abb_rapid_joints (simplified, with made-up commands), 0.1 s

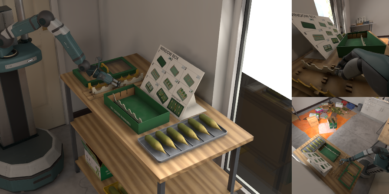R joints -39 56 93 -30 63, 598 476 895, 10 77 -63, 99 -12 2, 0, tips 15 40 124, 21 53 124, 4 53 124. Torso joints 655. Base. Camera 2459 -741 2199, -67 52 -54, 61 79 0
MoveAbsJ [-38.6,55.8,93.5,-29.8,62.8], v10, fine, tool0;
g_MoveTo 0.0;
Set_thumb [15.3,39.9,123.8];
Set_index [21.0,53.4,123.9];
Set_middle [4.3,53.0,123.7];
Set_torso [655.1];
Set_base [0.0,0.0,0.0];

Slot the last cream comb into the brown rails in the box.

MoveAbsJ [-38.6,55.6,93.8,-30.5,62.2], v30, fine, tool0;
Set_thumb [15.5,50.8,119.8];
Set_index [20.5,47.3,121.5];
Set_middle [4.5,47.5,120.5];
Set_base [0.1,0.0,0.0];
